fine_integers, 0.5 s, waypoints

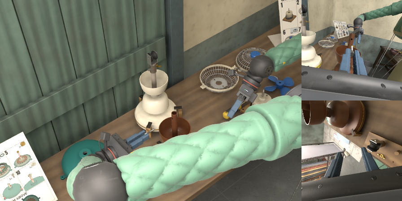R 491 164 205, -18 71 -68, 58 -48 -65, 46. L 481 530 301, 19 -98 0, -98 -19 0, 9. Camera -432 891 1440, 65 -28 -70, -45 -89 -6
49121,16362,20527,-21804,-8046,-1098,4580,48059,53049,30145,13480,-11129,13442,878

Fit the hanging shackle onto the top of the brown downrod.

48513,12937,9450,-19591,-13617,-8660,4580,48076,53059,30135,13470,-11108,13433,0
